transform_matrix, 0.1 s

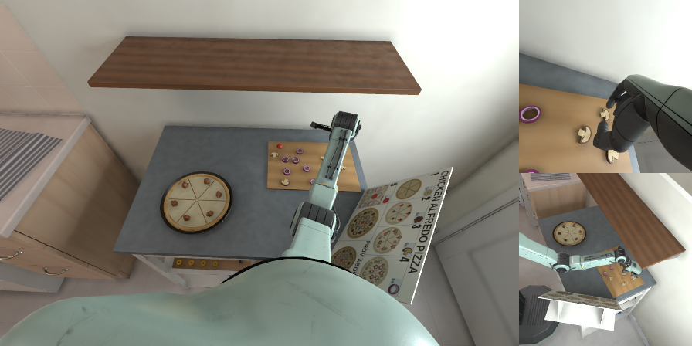R 826 41 55, -1 0 -100, 100 -8 -1, 19, tips 22 29 129, 23 83 130, 8 52 90, -13 49 79. Base. Head 26 54. Camera 96 32 772, 53 26 -81, 44 -90 0
matrix: 0.083 0.996 -0.014 0.826 0.997 -0.083 0.002 0.041 0.001 -0.014 -1.000 0.055; gripper: 0.019; thumb: 0.022 0.029 0.129; index: 0.023 0.083 0.130; middle: 0.008 0.052 0.090; ring: -0.013 0.049 0.079
base: 0.000 0.000 0.000
head: 0.455 0.937

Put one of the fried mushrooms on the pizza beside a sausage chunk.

matrix: 0.147 0.989 -0.003 0.846 0.989 -0.147 -0.001 0.025 -0.002 -0.003 -1.000 0.051; middle: 0.007 0.052 0.089
